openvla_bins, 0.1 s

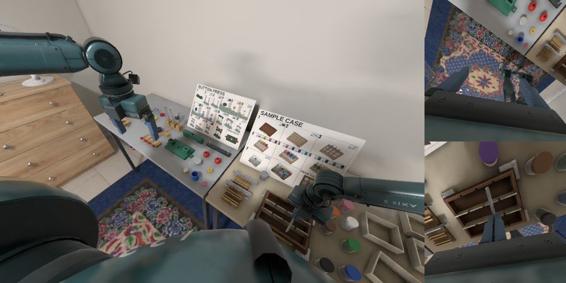R 301 267 510, -1 74 68, 71 48 -51, 2. L -230 -27 439, 0 73 68, 96 19 -20, 110. Base. Head 16 43. Camera 1406, 0 -73 -68

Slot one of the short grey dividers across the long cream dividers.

132 131 129 128 123 122 0 128 128 128 128 128 128 255 128 128 128 128 128
